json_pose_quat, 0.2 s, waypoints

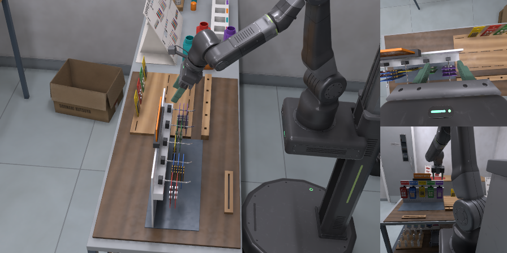R 593 144 293, 42 1 -91, 2 -100 -1, 68. Base. Camera 491 1485 1375, 3 -73 -68, -100 -7 4
{"arm": {"position": [0.593, 0.144, 0.293], "rotation": [0.004, -0.976, -0.007, -0.216], "gripper": 0.068}, "base": [0.000, 0.000, 0.000]}

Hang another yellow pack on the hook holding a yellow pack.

{"arm": {"position": [0.610, 0.095, 0.303], "rotation": [0.003, -0.978, -0.007, -0.209]}}
